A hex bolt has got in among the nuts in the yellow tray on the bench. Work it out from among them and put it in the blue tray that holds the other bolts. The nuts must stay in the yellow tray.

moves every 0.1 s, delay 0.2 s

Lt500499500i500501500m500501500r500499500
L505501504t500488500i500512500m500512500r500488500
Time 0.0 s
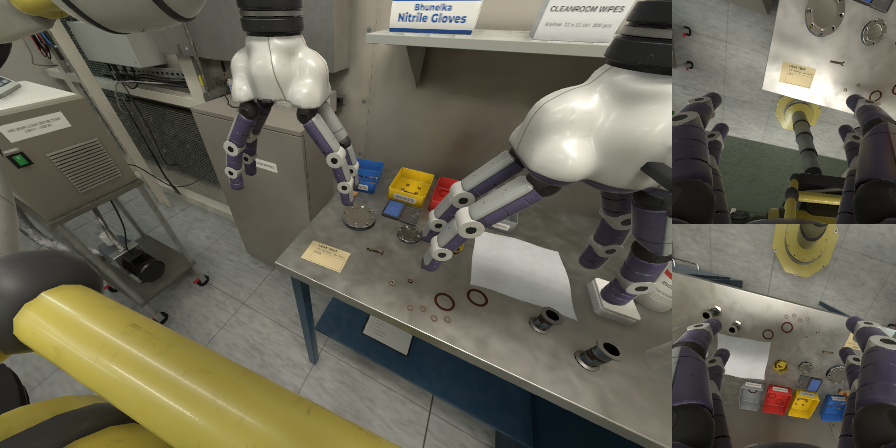C543 R564570305500600500403500523202t529383735i529616735m471616735r471384735e667505251 L477568355500600500597500477202t529617735i529383735m471383735r471617735e362505352

L512504510502501499500
L520507517503502499500t500489500i500511500m500511500r500489500
L525509520504503498500t500494500i500511500m500511500r500489500
L528510523504503498500t500495500i500511500m500511500r500489500e519500508
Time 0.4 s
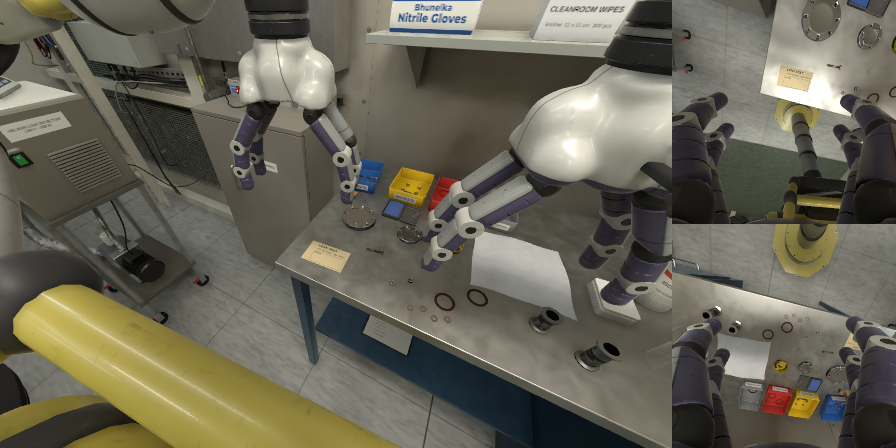C543 R564570305500600500403500523202t529383735i529616735m471616735r471384735e667505251 L481569358501600502597500476185t529605735i529395735m471395735r471605735e363506353

L530510526505503497500t500495500i500511500m500511500r500489500e520500508
L532511527506503497500t500493500i500511500m500511500r500489500e521502509
L533512527506503496500t500492500i500511500m500511500r500489500e521503508
L533512528506503496500t500492500i500511500m500511500r500489500e521503508
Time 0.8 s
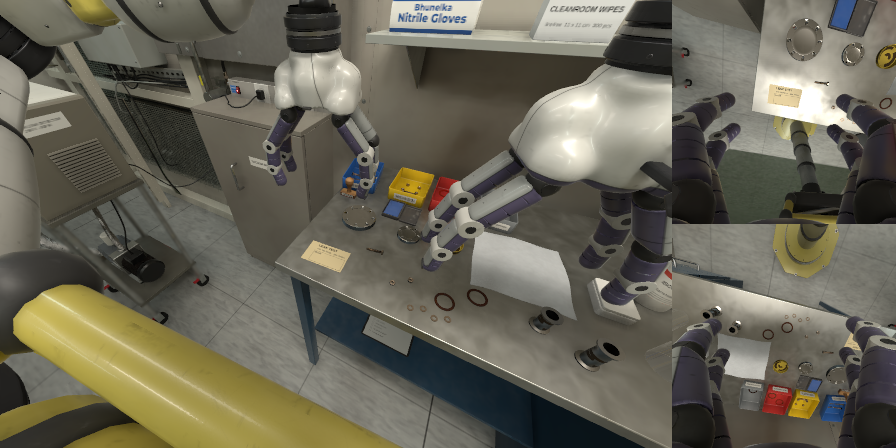C543 R564570305500600500403500523202t529383735i529616735m471616735r471384735e667505251 L494574369503600506596499472166t529598735i529407735m471407735r471593735e373506358

L533511528506503496500t500492500i500511500m500511500r500489500
L532511528507503496500t500492500i500511500m500511500r500489500
L532512527507503496500t500491500i500511500m500511500r500489500
L533511528507503496500t500491500i500511500m500511500r500488500
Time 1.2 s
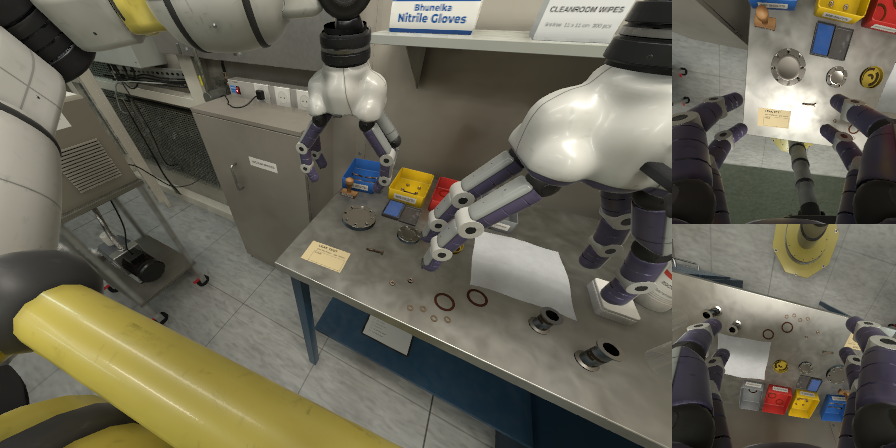C543 R564570305500600500403500523202t529383735i529616735m471616735r471384735e667505251 L508579381506599512594498467142t529588735i529421735m471421735r471579735e385507362

L534511528506503497500t500490500i500512500m500512500r500488500e523503505
L533512527506502497500t500490500i500512500m500512500r500488500
L533511527507502496500t500490500i500512500m500512500r500488500
L532511528507503496500t500491500i500512500m500512500r500488500
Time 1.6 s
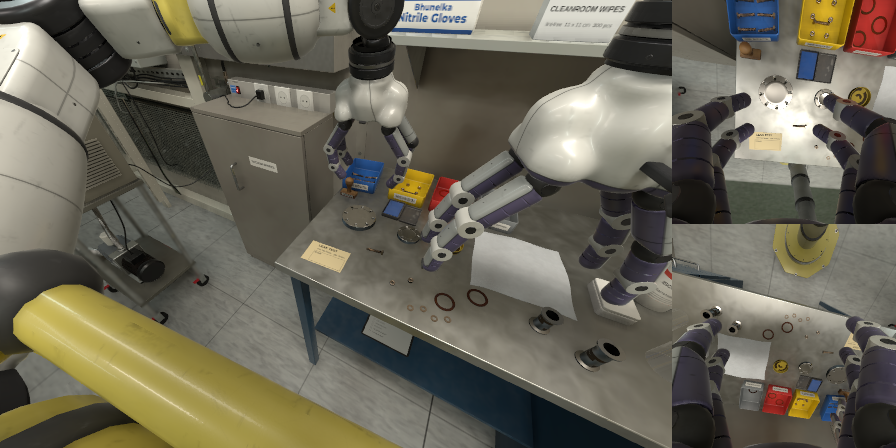C543 R564570305500600500403500523202t529383735i529616735m471616735r471384735e667505251 L523584394509598518593498463116t529576735i529434735m471434735r471565735e396510365

L532511528506503497500t500489500i500512500m500512500r500488500
L533512528506503497500t500489500i500512500m500512500r500488500
L533512528507502497500t500488500i500513500m500512500r500488500e523506503
L533511529507502497500t500488500i500513500m500513500r500487500e524506502
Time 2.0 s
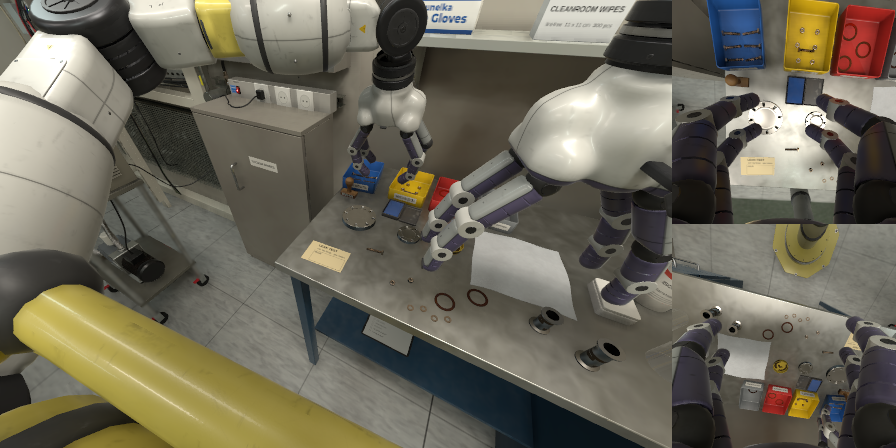C543 R564570305500600500403500523202t529383735i529616735m471616735r471384735e667505251 L537589406513596524591498459089t529563735i529449735m471448735r471551735e409513368

L533511528506503497500t500488500i500513500m500513500r500487500e524508502
L533513529506503497500t500487500i500513500m500513500r500487500
L532514529506502497500t500487500i500513500m500513500r500487500
L530514529507502497500t500487500i500513500m500513500r500487500
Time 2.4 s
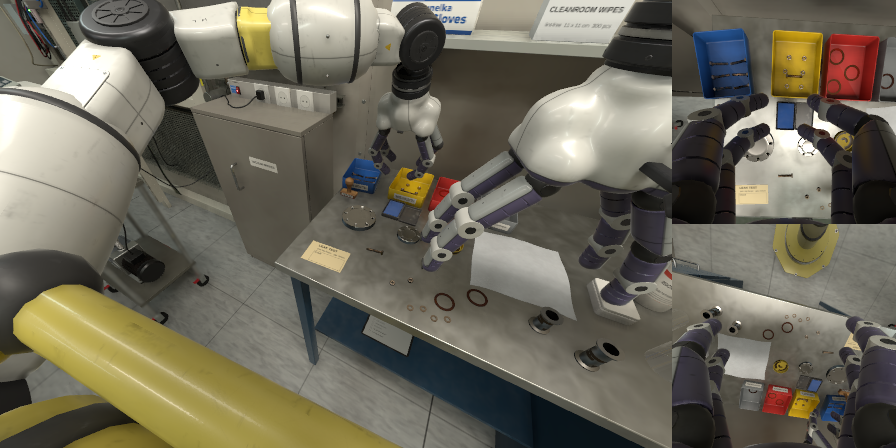C543 R564570305500600500403500523202t529383735i529616735m471616735r471384735e667505251 L552594418516594529590499455059t529548735i529464735m471464735r471536735e422517369

L528515529506502497500t500487500i500511500m500512500r500489500
L524516527505502497500t500487500i500506500m500506500r500494500
L518517525505501498500t500487500i500504500m500504500r500496500
L513515521t500496499i500507498m500507498r500493498
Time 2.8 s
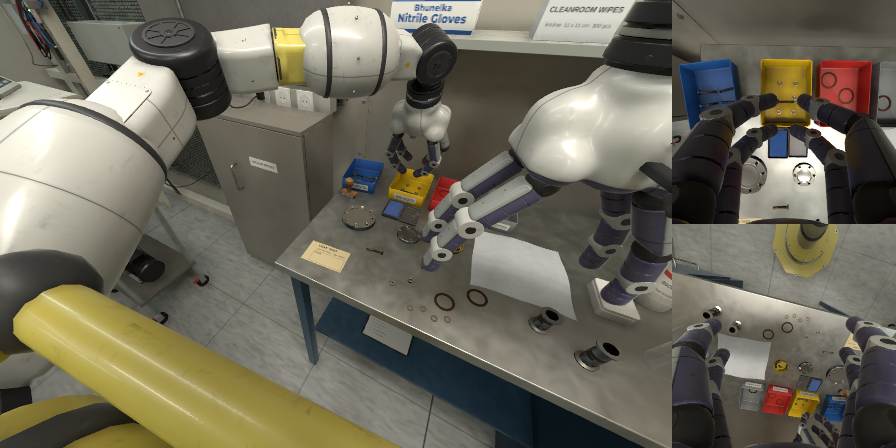C543 R564570305500600500403500523202t529383735i529616735m471616735r471384735e667505251 L565600431518593533588500453027t529531735i529478735m471478735r471522735e435523369

L509512517503501498500t500488495i500520492m500520492r500480492
L505508511t500494498i500506497m500506497r500494497
L502504505t500487496i500512495m500512495r500488495
L500500501502500499500t500504502i500492503m500496502r500504502
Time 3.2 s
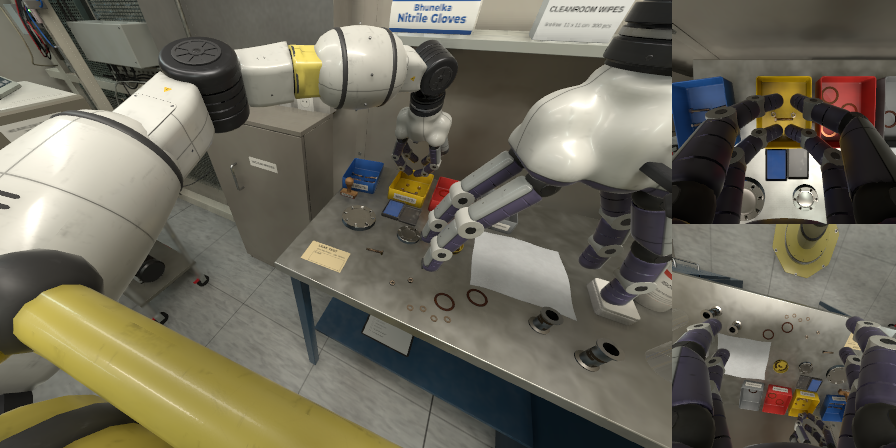C543 R564570305500600500403500523202t529383735i529616735m471616735r471384735e667505251 L570606439519592535588500452002t529519732i529491731m471489732r471511732e442529370

Lt500504503i500490504m500492503r500508503
Li500489504r500508503
Lt500501501
L500502499t500495500i500503501m500504501r500496501
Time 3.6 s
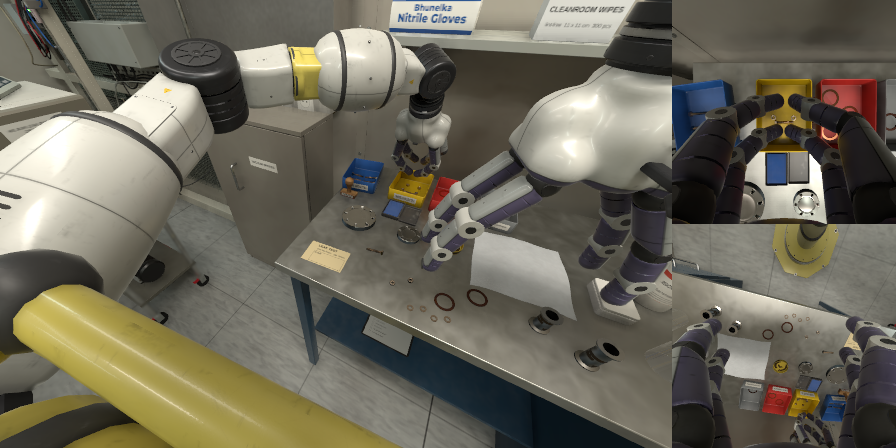C543 R564570305500600500403500523202t529383735i529616735m471616735r471384735e667505251 L570607440520591537587500452008t529519734i529485733m471485734r471516734e442530370

L499508496t500494500i500504500m500504500r500495500
L497515493500499500500i500505500m500505500r500495500
L497521493t500495500i500505500m500506500r500494500
L497524494500499500500t500495500i500505500r500495500
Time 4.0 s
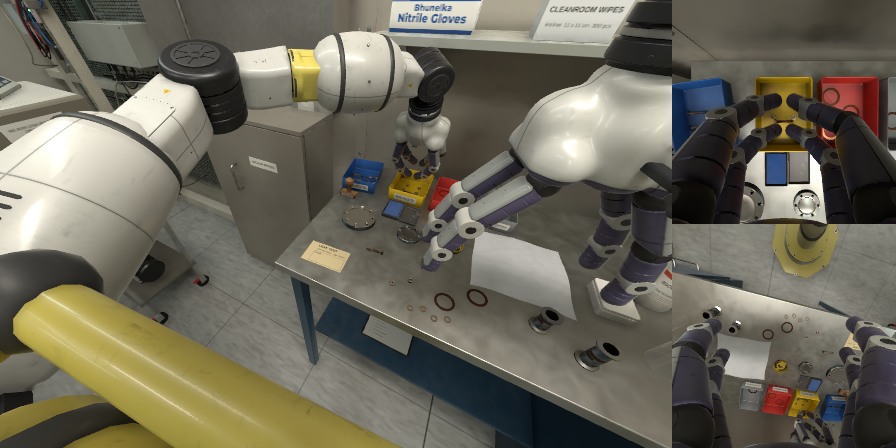C543 R564570305500600500403500523202t529383735i529616735m471616735r471384735e667505251 L570609439520591537588500452004t529515735i529485735m471485735r471514735e441530370

L498524496t500499500i500501500m500501500r500499500e498506502
L499522498t500496499i500505498m500505498r500494498
L500517500i500506498m500506498
L500513500t500492497i500511496m500511496r500489496
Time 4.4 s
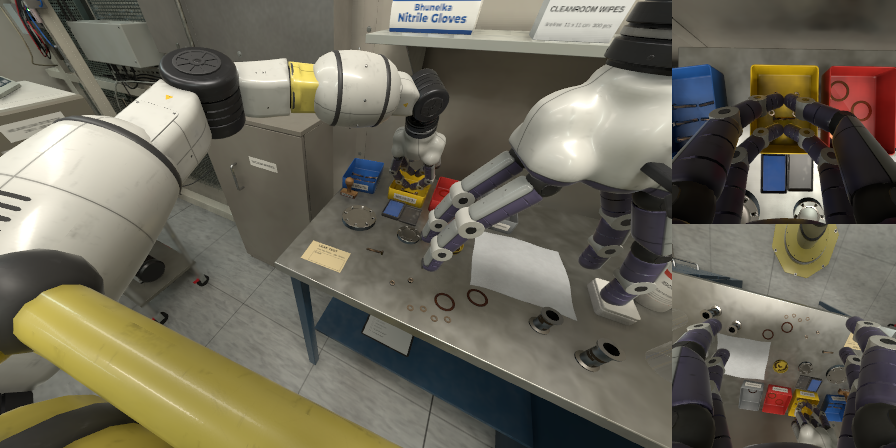C543 R564570305500600500403500523202t529383735i529616735m471616735r471384735e667505251 L569619437520590538588500453000t529512735i529488735m471488735r471512735e439533371

Lt500496498i500505498m500505498r500495498
Lm500505498
Lt500497499
Li500504498m500505498
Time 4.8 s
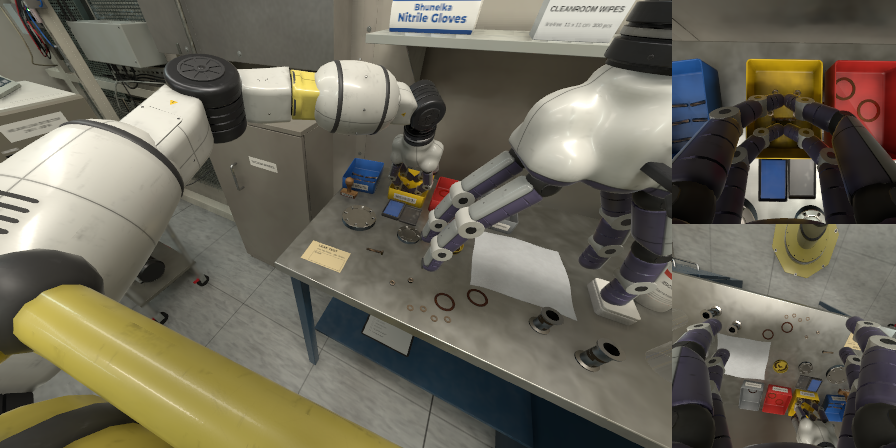C543 R564570305500600500403500523202t529383735i529616735m471616735r471384735e667505251 L569623437520591537588500453000t529510735i529489735m471489735r471510735e440535372

L500501500m500504498r500496498
L500503500t500497499
L500505500
L500505500t500498498
L500505500
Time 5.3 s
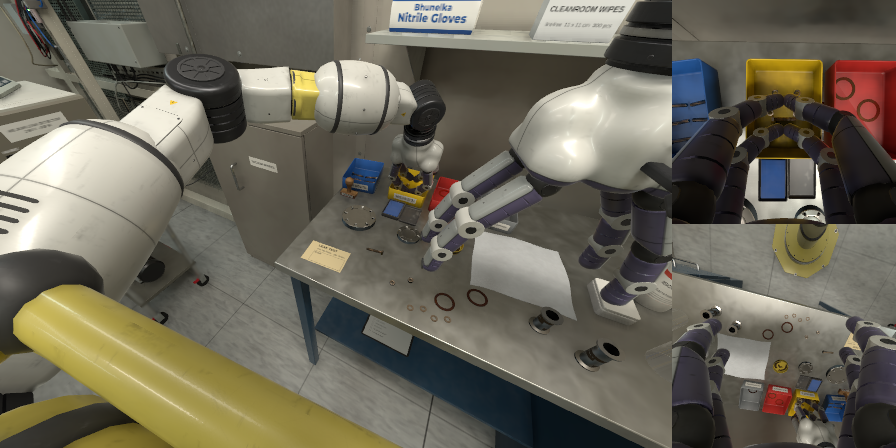C543 R564570305500600500403500523202t529383735i529616735m471616735r471384735e667505251 L569624437520591537588500453000t529510735i529488735m471489735r471511735e439535372

L500504500r500496498
L500505500i500503499
L500500500
Lt500498499m500503498r500497498
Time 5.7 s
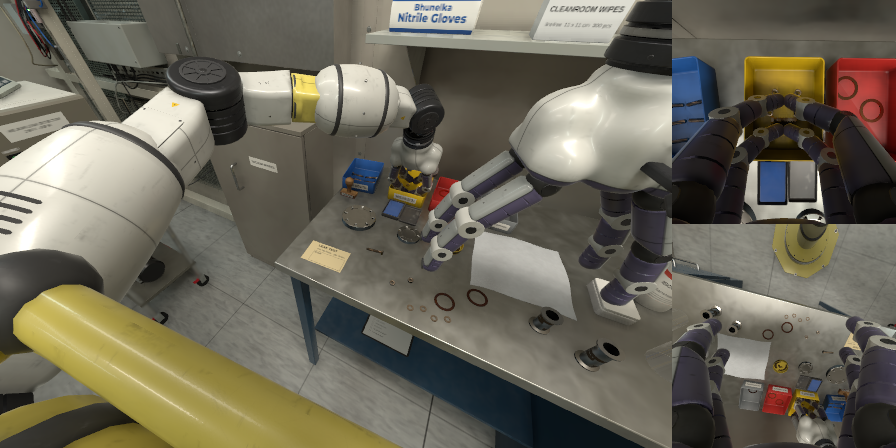C543 R564570305500600500403500523202t529383735i529616735m471616735r471384735e667505251 L569626437520591537588500453000t529511734i529489734m471489735r471511735e440536372

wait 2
Lm500503499
Lr500497499
hold
L501499502
L503499504
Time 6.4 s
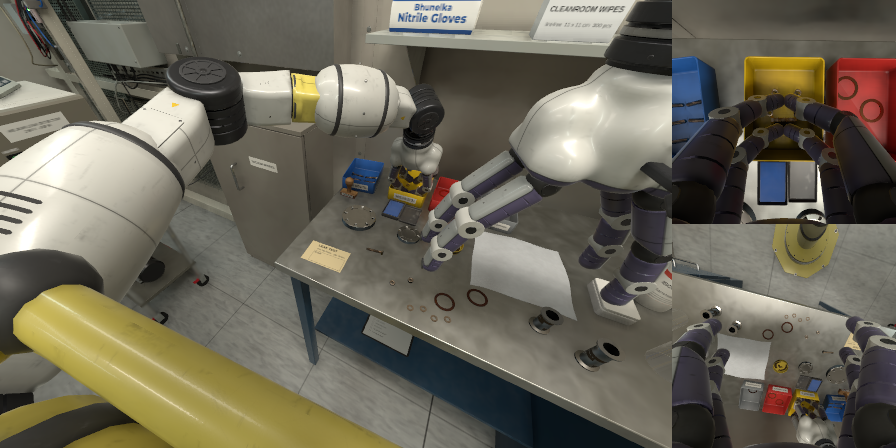C543 R564570305500600500403500523202t529383735i529616735m471616735r471384735e667505251 L569626437520591537588500453000t529511734i529489734m471489734r471511734e440536372

L504500506
L505500507
L506500507
L506500506
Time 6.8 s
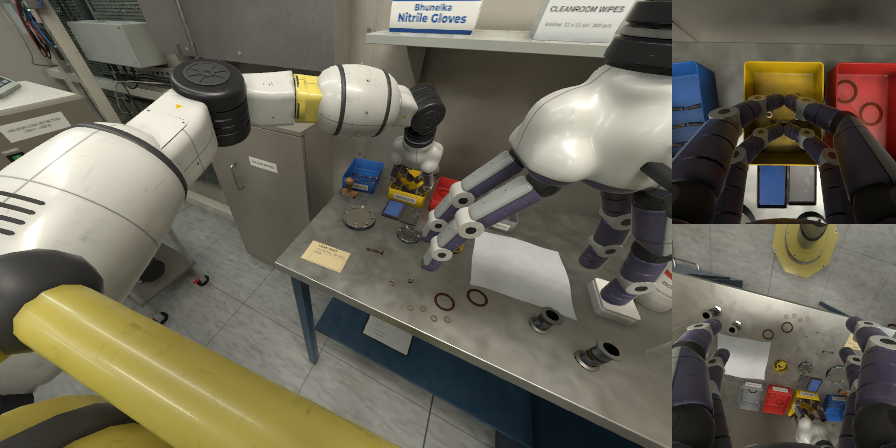C543 R564570305500600500403500523202t529383735i529616735m471616735r471384735e667505251 L570626438520591537588500453000t529511734i529489734m471489734r471511734e441537372

L505500505
L503499503
L501496500
L499491499
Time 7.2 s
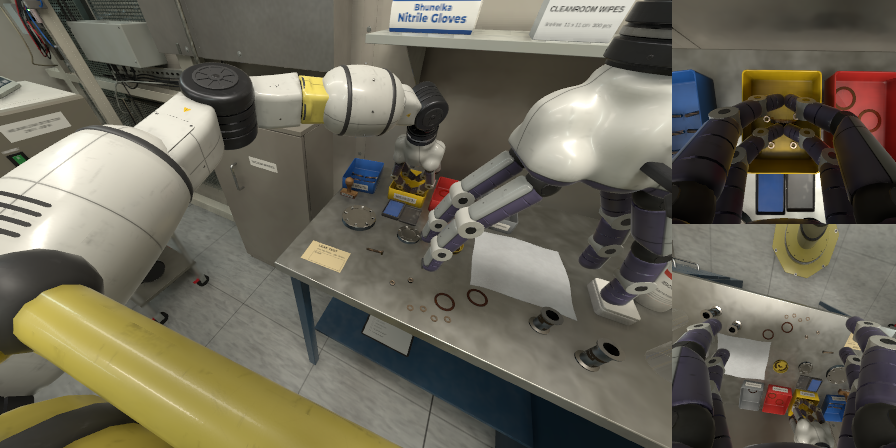C543 R564570305500600500403500523202t529383735i529616735m471616735r471384735e667505251 L572625441520591537588500453000t529511734i529489734m471489734r471511734e445538371

L498481498
L499472498
L499464498m500503499
L499463498t500498499
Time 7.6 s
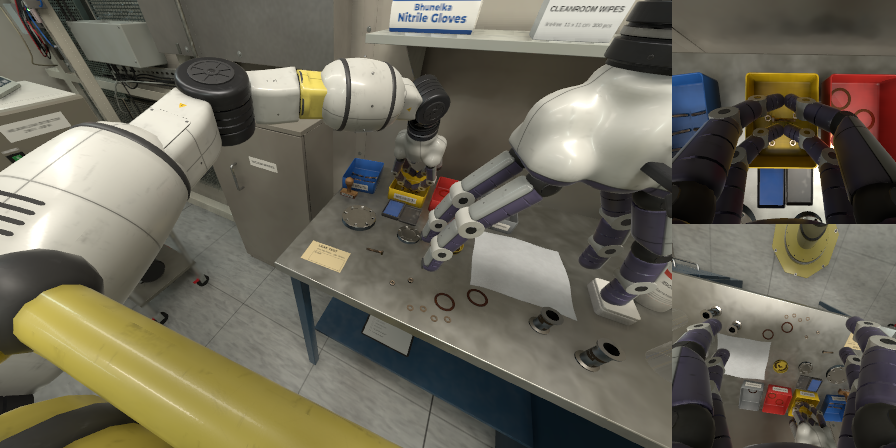C543 R564570305500600500403500523202t529383735i529616735m471616735r471384735e667505251 L572620440520590538588500453000t529511734i529489734m471489734r471511734e444536371

L500470499
L500479500
L501490500
L500497501500500500500
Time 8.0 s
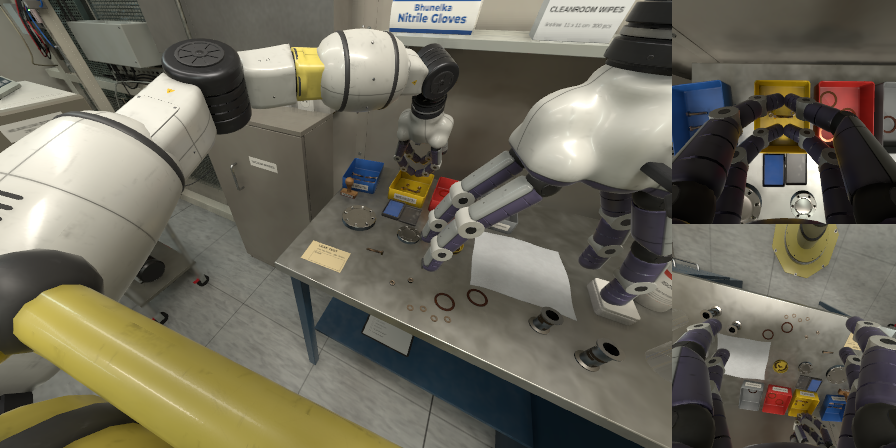C543 R564570305500600500403500523202t529383735i529616735m471616735r471384735e667505251 L572605440520591537588500453000t529511734i529489734m471489734r471511734e443530370

hold
hold
Lt500499499i500501499m500501499r500498499
Lt500513503i500484505m500484505r500516505
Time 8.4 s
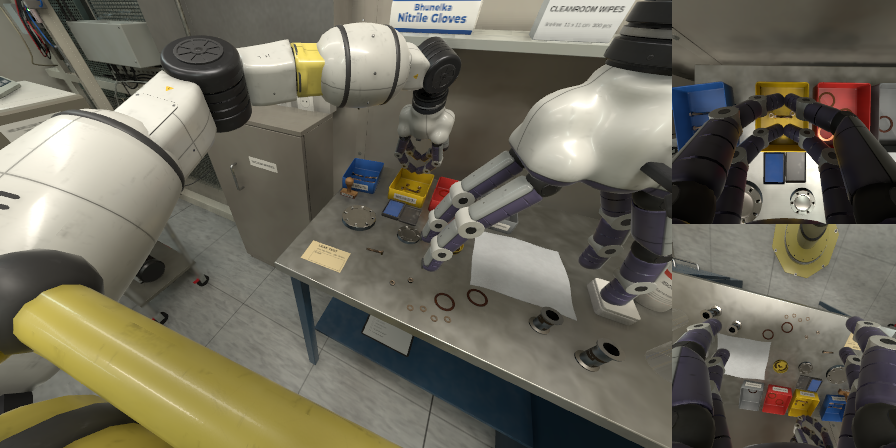C543 R564570305500600500403500523202t529383735i529616735m471616735r471384735e667505251 L572604440520591537588500453000t529511734i529489734m471489734r471511734e444529369

Lt500545511i500464509m500464509r500538510
Lt500577508i500428508m500429508r500572508
Lt500582499i500409497m500423501r500577501
Lt500560491i500430492r500556496
Lt500532492i500461491m500458491r500541491
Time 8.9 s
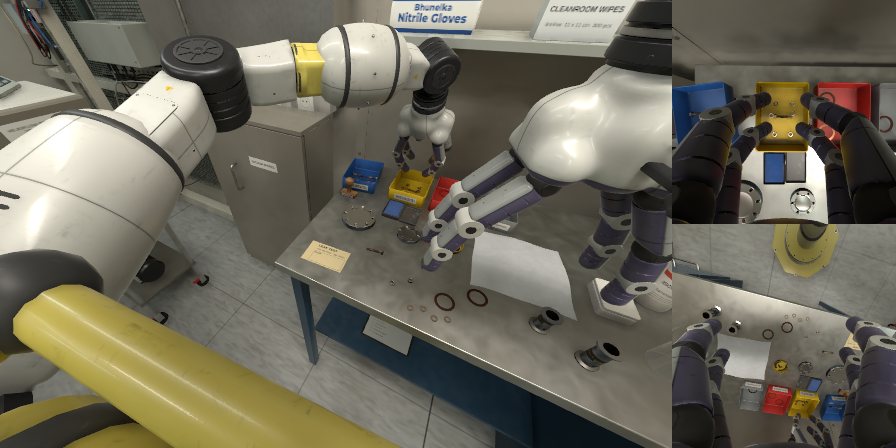C543 R564570305500600500403500523202t529383735i529616735m471616735r471384735e667505251 L572604440520591537588500453075t529555745i529454743m471454743r471547744e444529369

Lt500513496i500487495m500476493r500523493
Lt500503499m500485495
Lt500501499i500499499m500496498r500504498
L499500498501501499500t500479499i500512499m500511499r500489499
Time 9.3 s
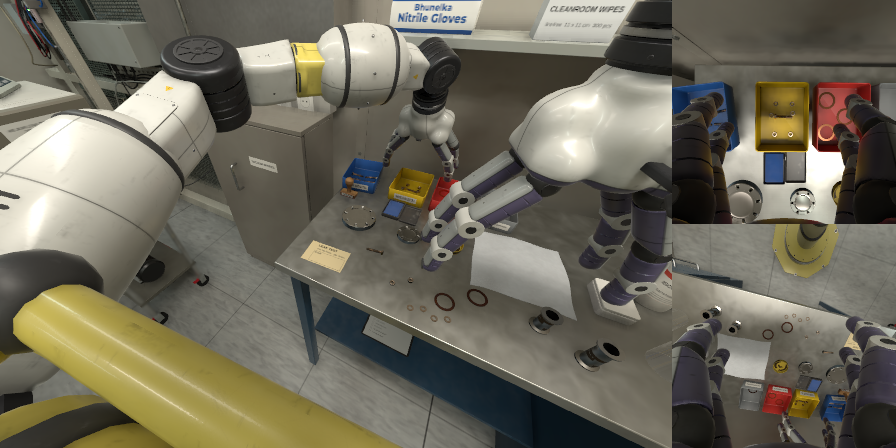C543 R564570305500600500403500523202t529383735i529616735m471616735r471384735e667505251 L572604440520591537588500453202t529616736i529384736m471388737r471612737e444529369

L498501494504504498500t500484499
L497501491506506498500t500489499i500511499m500510499r500490499
L496502490507508498500t500498499i500511499m500510499r500490499
L497502491506511499500t500498500i500512500m500511500r500489500
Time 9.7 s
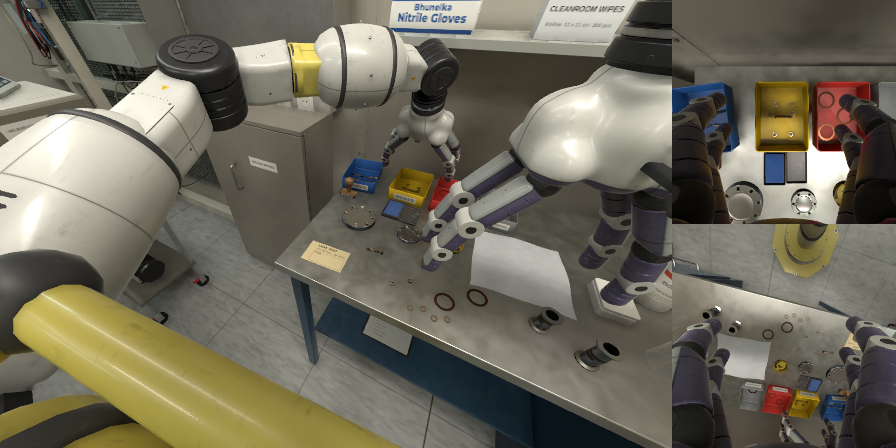C543 R564570305500600500403500523202t529383735i529616735m471616735r471384735e667505251 L571604439522589539587500451181t529600735i529393735m471393735r471606735e440528370

L498502495504514500500t500496500i500513500m500512500r500488500e481501504
L499502497502515502500t500494500i500513500m500512500r500488500e485502503
L499502499502515503500t500493500i500513500m500512500r500488500
L500501500502515503500t500493500i500513500m500512500r500488500
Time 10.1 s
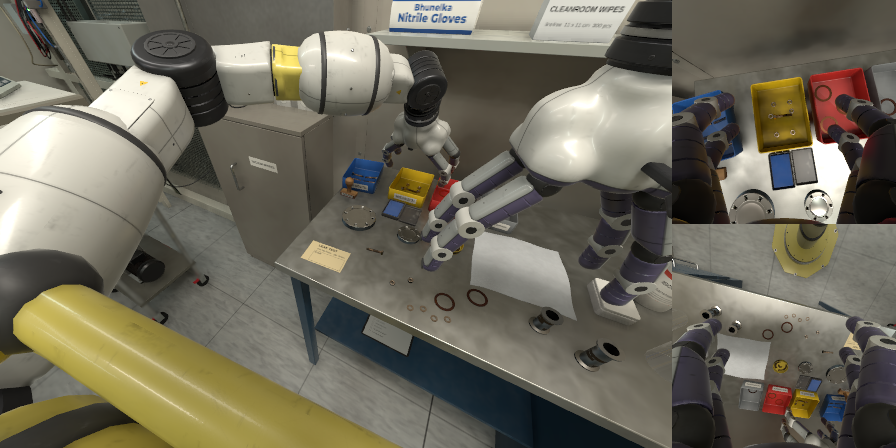C543 R564570305500600500403500523202t529383735i529616735m471616735r471384735e668505251 L571604436530585544578505437165t529597735i529407734m471405735r471594735e431527371

L500501501501514502500t500492500i500513500m500512500r500488500
L501501502501515502500t500492500i500513500m500512500r500488500
L501502502501515502500t500491500i500513500m500512500r500488500
L501501502502514502500t500490500i500513500m500512500r500488500
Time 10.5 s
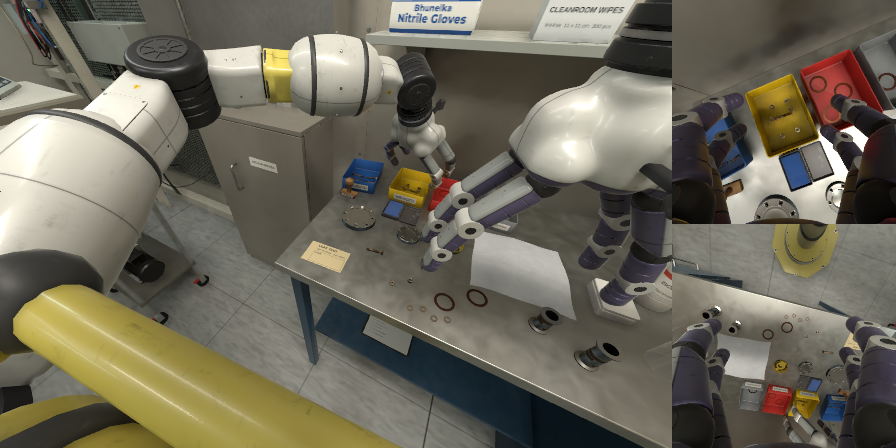C543 R564570305500600500403500523202t529383735i529616735m471616735r471384735e667505251 L571605435535585540561511422140t529588735i529423734m471420734r471580734e427529373

L501501502502514502500t500490500i500512500m500512500r500488500
L501502502502515502500t500490500i500512500m500512500r500488500
L501502502502514502500t500490500i500512500m500512500r500488500
L502501502502514501500t500489500i500512497m500512500r500488500
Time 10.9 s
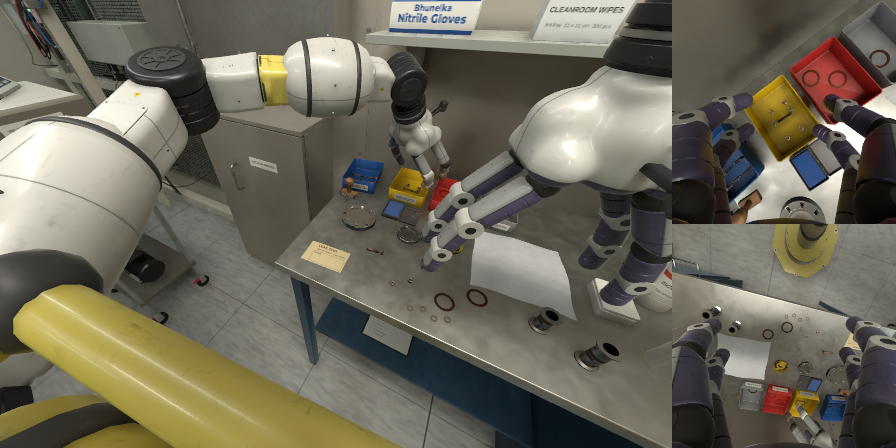C543 R564570305500600500403500523202t529383735i529616735m471616735r471384735e667505251 L572605435540585533541516410112t529576735i529438734m471434734r471565734e425533374

L502501502502515501500t500488500i500512490m500512496r500488495
L501503503502514501500t500488500i500513481m500512489r500488488
L502503503502514501500t500488500i500512480m500512482r500487479
L502504503503514501500t500488496i500510486m500512480r500489481
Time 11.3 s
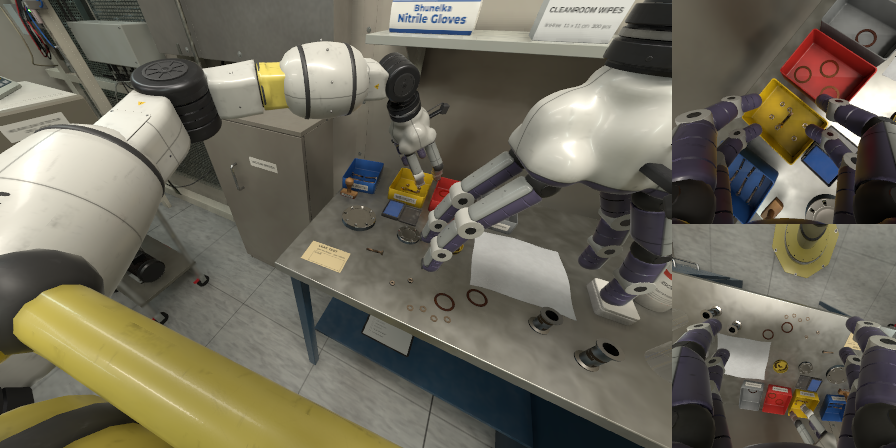C543 R564570305500600500403500523202t529383735i529616735m471616735r471384735e667505251 L572606436545586526518520404084t529563735i529453731m471449734r471551734e424537375

L502504503502514500500t500488488i500510494m500510487r500490488
L502506503502515500500t500489484i500510499m500510494r500490496
L502509504501515501500t500488481i500512500m500509499r500489499
L504513505499512501500t500489487i500505500m500513500r500488500
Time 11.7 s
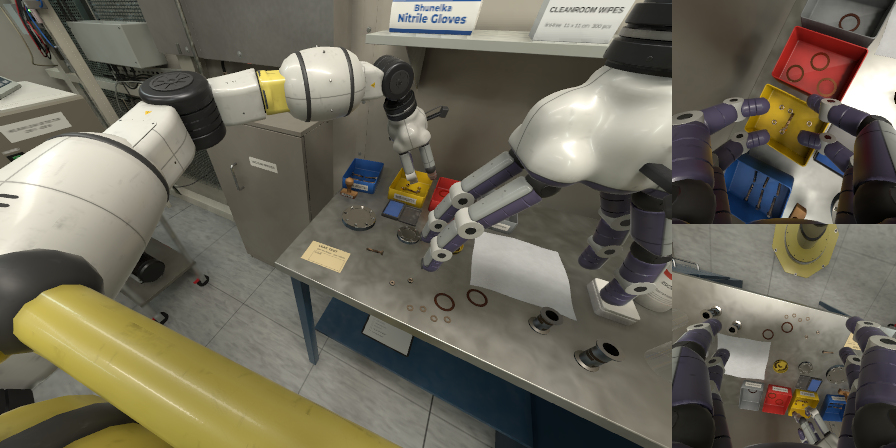C543 R564570305500600500403500523202t529383735i529616735m471616735r471384735e667505251 L573608437548586519496523403053t529547730i529468711m471465712r471535712e424542376

L505517505497509502500t500491493i500505500m500506500r500495500
L505521505496506503500t500494498i500504500m500506500r500495500
L505520505495503504500t500494499m500504499r500497500
L504515504496501503500t500490500
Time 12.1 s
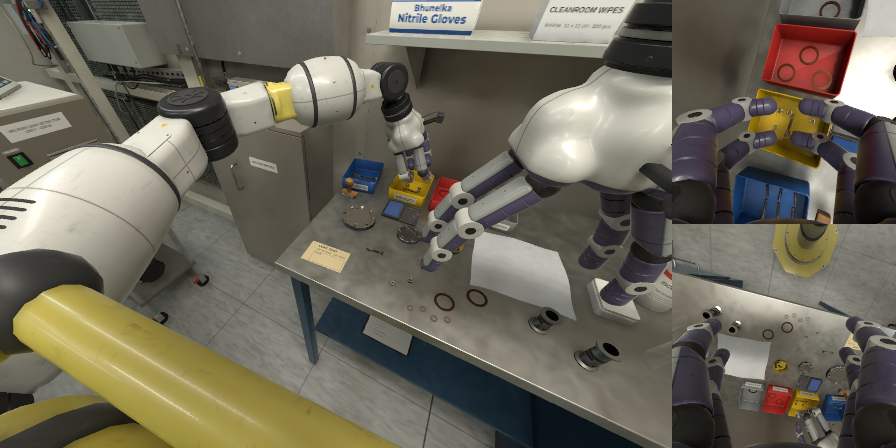C543 R564570305500600500403500523202t529383735i529616735m471616735r471384735e667505251 L575613438549587507476522405029t529532711i529477711m471477711r471522711e430549376

Lt500498499i500502499r500498499
Lt500497499i500505498m500505498r500494498
Li500501499m500501499r500499499
Lt500496499i500503498m500503498r500497498
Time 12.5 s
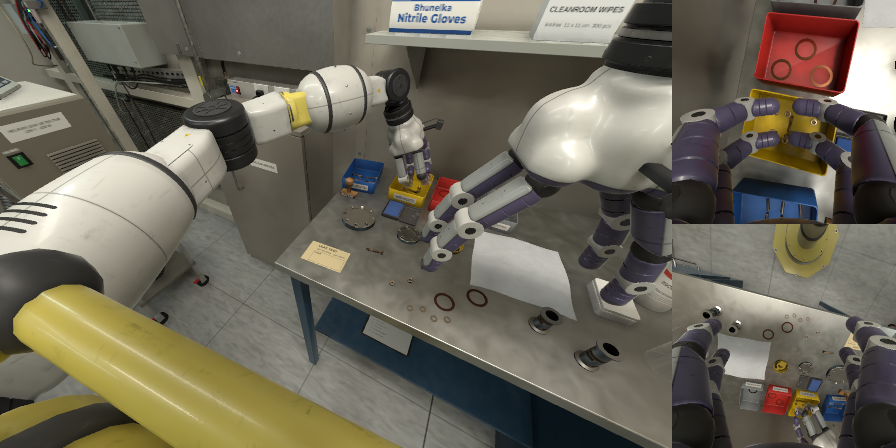C543 R564570305500600500403500523202t529383735i529616735m471616735r471384735e667505251 L576619439546589500472514405017t529523711i529481711m471481710r471520711e439553375

Lt500499500i500499500m500499500r500501500
Lt500497499i500502499m500502499r500497499
Lt500500501i500497502m500498502r500502502
Lt500497500i500501500m500501500r500499500
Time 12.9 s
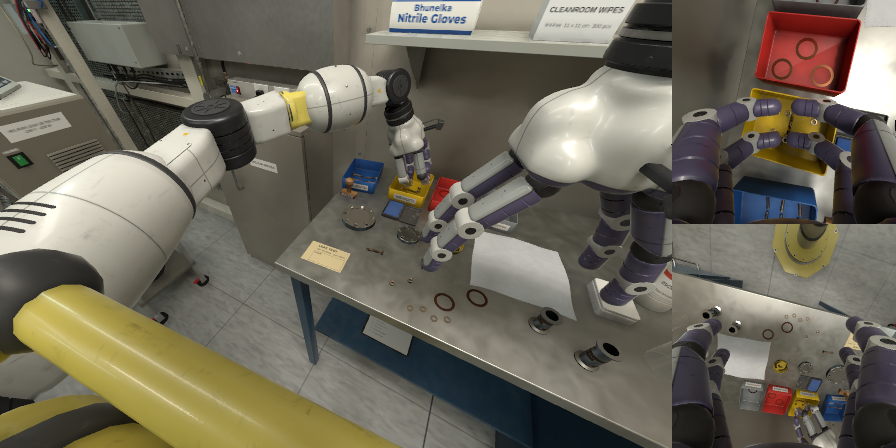C543 R564570305500600500403500523202t529383735i529616735m471616735r471384735e667505251 L576619439546589501472515405012t529521709i529484709m471484709r471516709e438553375

Lt500498501i500497501m500497501r500503501
Li500498501m500498501r500502501
hold
L500502500498500500500
L501504500495500500500
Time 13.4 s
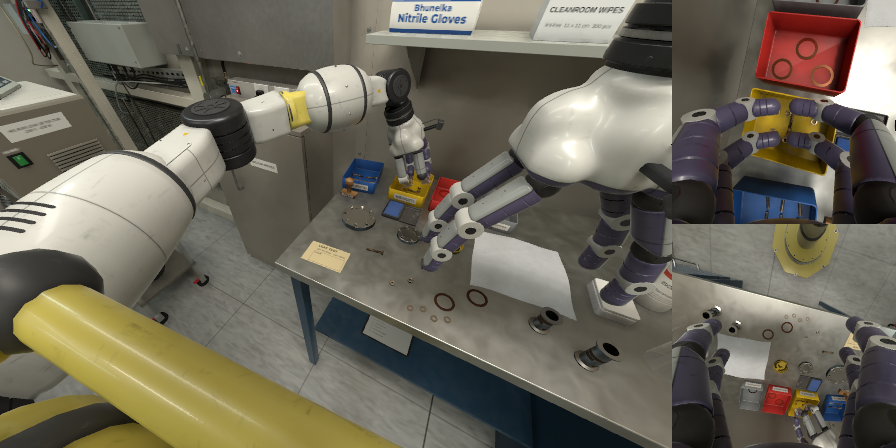C543 R564570305500600500403500523202t529383735i529616735m471616735r471384735e667505251 L576619439546589501472515405012t529519710i529482710m471482710r471518710e438553375

L501505500493501500500
L501506500492501500500
L501505500493501500500
L501506500494501500500
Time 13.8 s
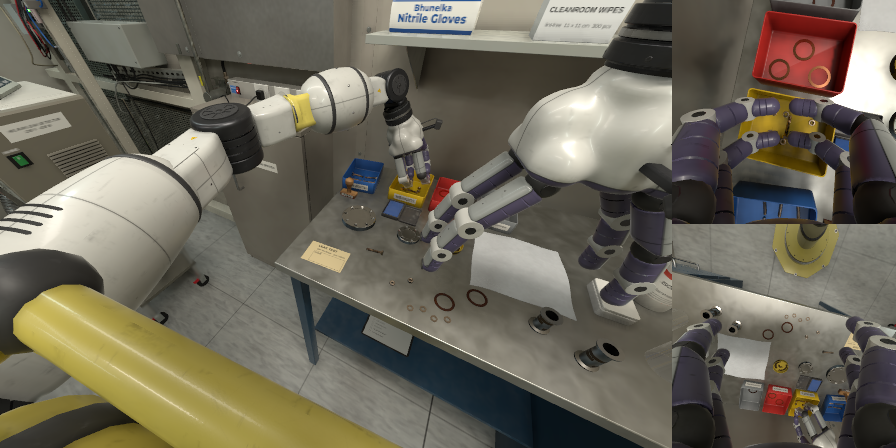C543 R564570305500600500403500523202t529383735i529616735m471616735r471384735e667505251 L576621439546588493471508404012t529519710i529481711m471481711r471519711e442555375

L501506499495500500500
L501506500496500500500
L501505500497500500500
L501506500498500500500
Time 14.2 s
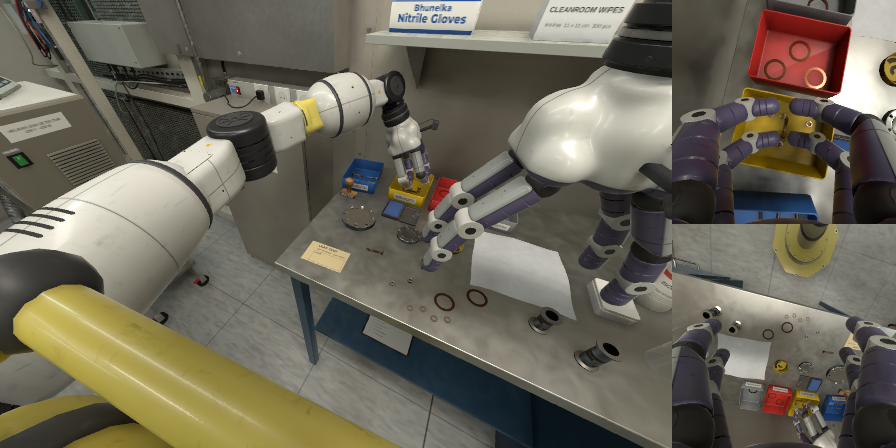C543 R564570305500600500403500523202t529383735i529616735m471616735r471384735e667505251 L576623438547587484470499404012t529519710i529481711m471481711r471519711e449558373

L500507500499500501500
L500506500499500501500
L500505500
L500505500
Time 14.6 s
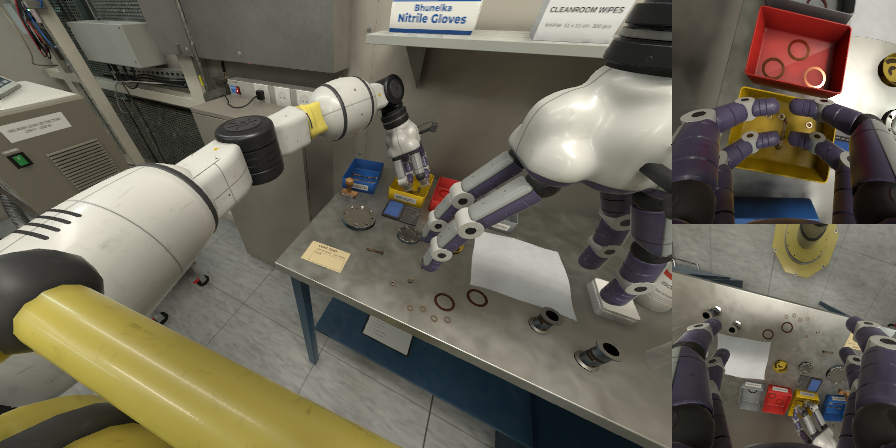C543 R564570305500600500403500523202t529383735i529616735m471616735r471384735e667505251 L577626438546587481470495405012t529519710i529481711m471481711r471519711e453560372

L500506501
L500506501
L500505500
L500504500
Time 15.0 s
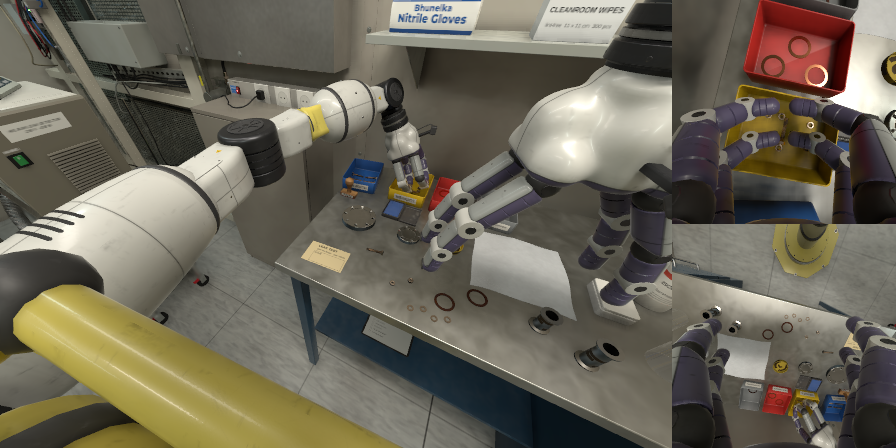C543 R564570305500600500403500523202t529383735i529616735m471616735r471384735e667505251 L577628438546587481470495405012t529519710i529481711m471481711r471519711e454561371

L500504500
L500504500
L500504500
L500500500r500501500
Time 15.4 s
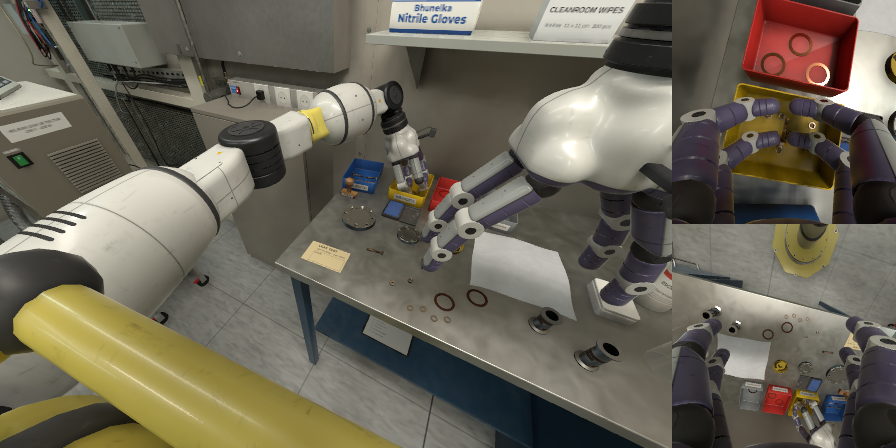C543 R564570305500600500403500523202t529383735i529616735m471616735r471384735e667505251 L577630438546587481470495405012t529519710i529481711m471481711r471518711e454562371

hold
hold
hold
hold
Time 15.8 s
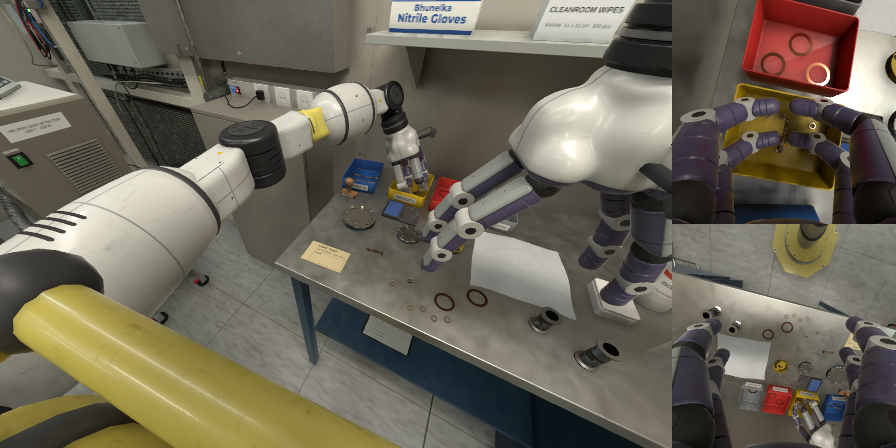C543 R564570305500600500403500523202t529383735i529616735m471616735r471384735e667505251 L577630438546587481470495405012t529519710i529481711m471481711r471519711e454562371

hold
L500502500t500495500i500505500m500505500r500495500
L500505500
L500506500t500495500i500505500m500505500r500495500
L500505500t500496500i500505500m500505500r500495500
Lt500496500i500505500m500504500r500500501
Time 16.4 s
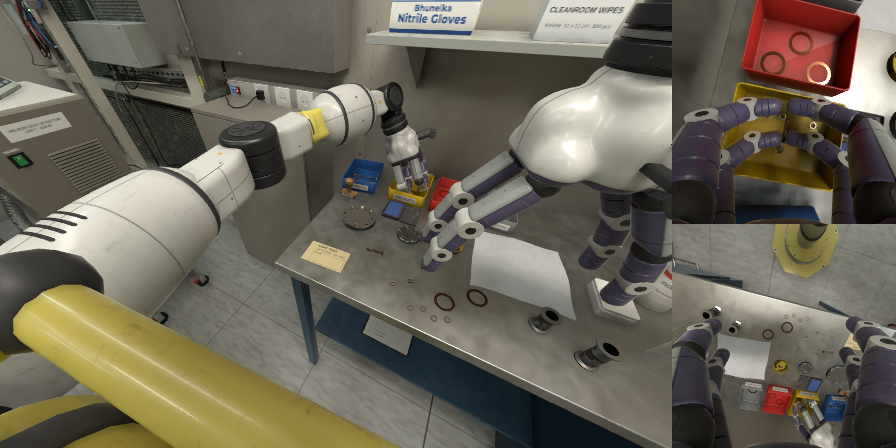C543 R564570305500600500403500523202t529383735i529616735m471616735r471384735e667505251 L577631438546587481470495405004t529515710i529485711m471486710r471515710e454563371

Lt500496500m500499501r500501500
Lt500501500i500501499m500501500r500498499
Lt500500499i500502498m500501499r500496498
hold
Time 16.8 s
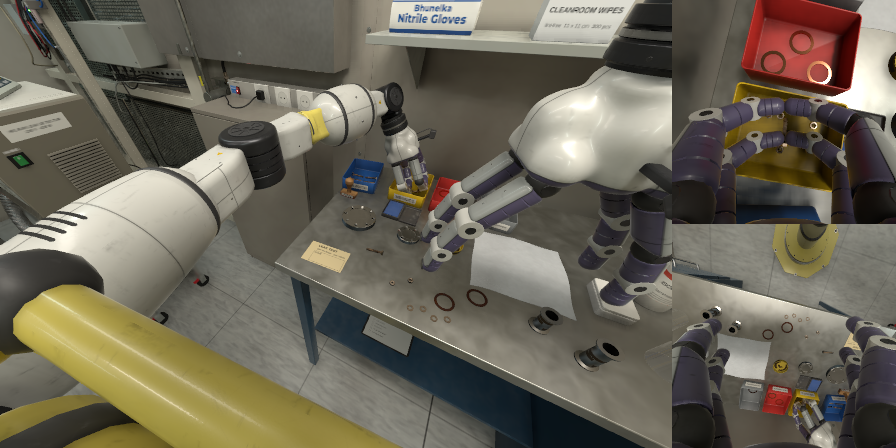C543 R564570305500600500403500523202t529383735i529616735m471616735r471384735e667505251 L577631439546587482470496405000t529511711i529489711m471488710r471514711e454563371

L500503499t500499499i500503498m500503499r500495498
L500501499m500502499r500496498
L500497500i500502499
L500492500m500502499
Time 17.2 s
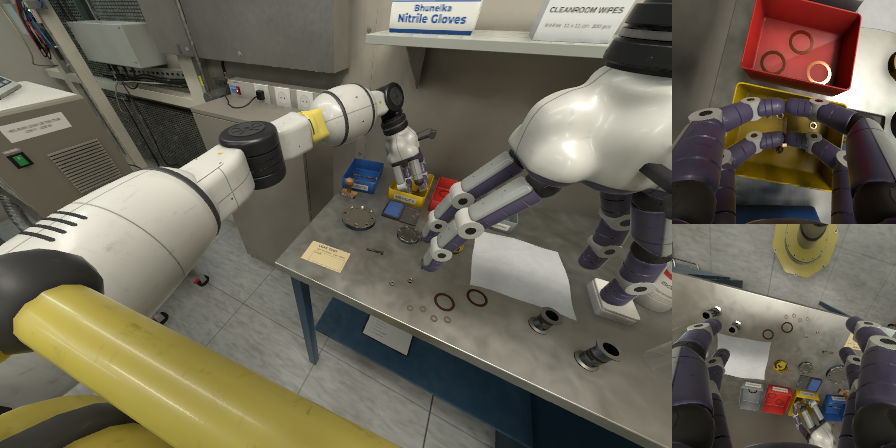C543 R564570305500600500403500523202t529383735i529616735m471616735r471384735e667505251 L577631438546587481470495405000t529512710i529489710m471488710r471513711e454563371

L500487500
L500484500
L500484500
L501490500
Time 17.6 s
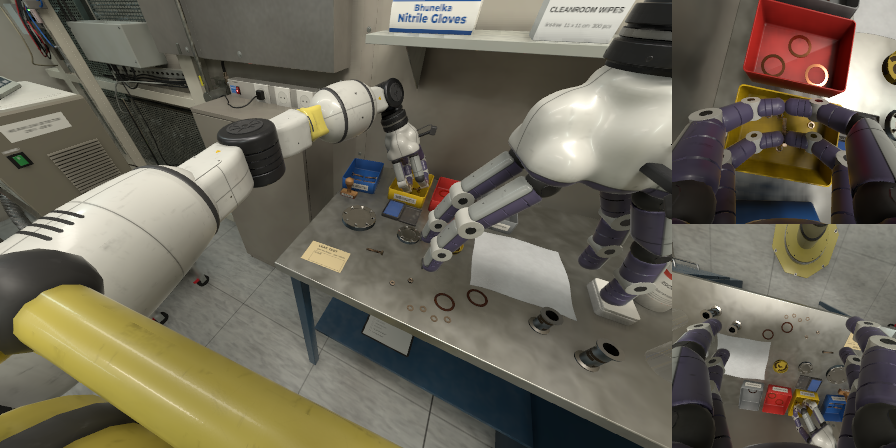C543 R564570305500600500403500523202t529383735i529616735m471616735r471384735e667505251 L577627438546587481470495405000t529512710i529489710m471487710r471513711e454561371

hold
L500500500
hold
hold
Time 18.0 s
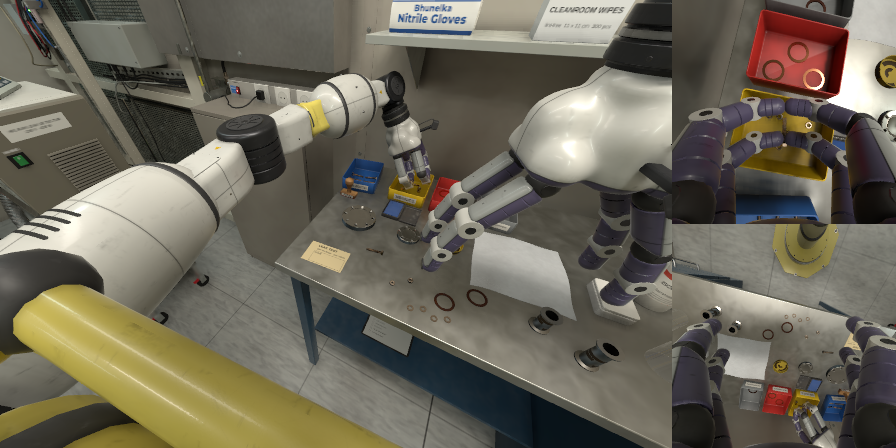C543 R564570305500600500403500523202t529383735i529616735m471616735r471384735e667505251 L577623438546587481470495405000t529512710i529489710m471487710r471513711e455559371

hold
hold
L500491500499500497500
L498482501498500494500
L490476505498498493500
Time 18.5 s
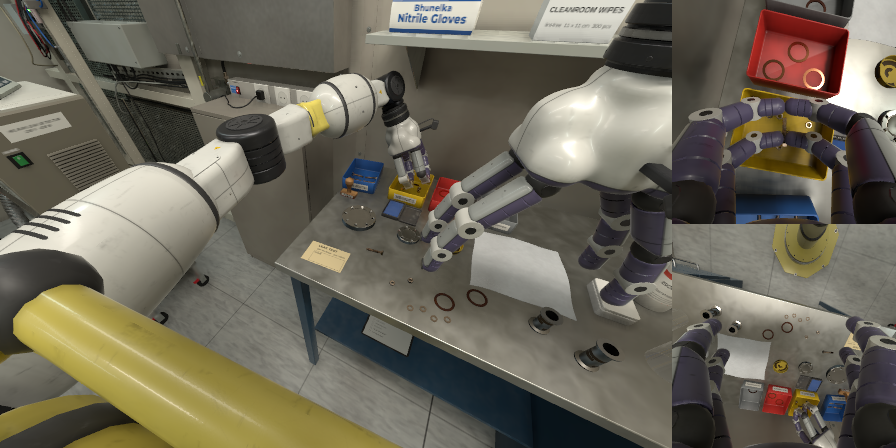C543 R564570305500600500403500523202t529383735i529616735m471616735r471384735e667505251 L577623438546587481470495405000t529512710i529489710m471487710r471513711e455559371

L483478509498495492500
L472484516499492492500
L462490522500491492500
L457495525501490492500
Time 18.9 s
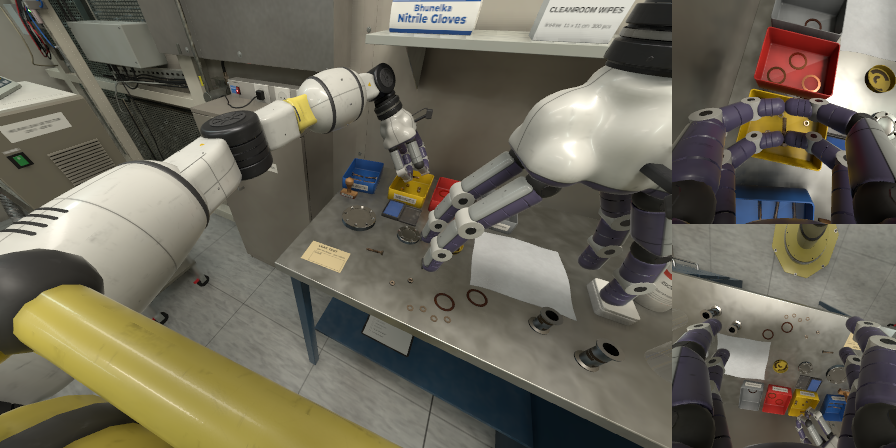C543 R564570305500600500403500523202t529383735i529616735m471616735r471384735e667505251 L574615440554582481473496404000t529512710i529489710m471487710r471513711e443558375

L454498527500488492500
L455499526500489493500e440508501
L459500524500490494500
L467503520500492498500
